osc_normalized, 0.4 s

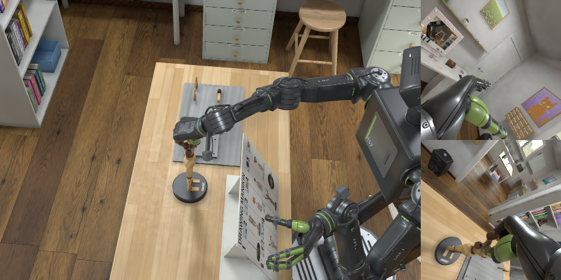R 686 -134 323, -11 -27 -96, 93 -37 0, 4, tips 17 33 124, 16 59 126, 7 45 62, -10 43 56, -22 42 51. L 555 306 485, 98 -22 2, -22 -97 -9, 96, tips 15 12 123, 21 -106 124, 4 -106 125, -13 -107 122, -28 -104 102. Base. Camera 839 824 1599, -14 -60 -79, -98 20 3

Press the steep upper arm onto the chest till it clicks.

[-0.006, -0.020, -0.059, 0.004, -0.063, 0.038, 1.00, 0.000, 0.000, 0.000, 0.000, 0.000, 0.000, 0.000, 0.000, 0.000, 0.000, 0.000, 0.000, 0.000, 0.000, 0.000, 0.002, -0.003, 0.000, 0.000, 0.000, 0.000, -1.00, 0.000, 0.000, 0.000, 0.000, 0.000, 0.000, 0.000, 0.000, 0.000, 0.000, 0.000, 0.000, 0.000, 0.000, 0.000, 0.000, 0.000, 0.000]
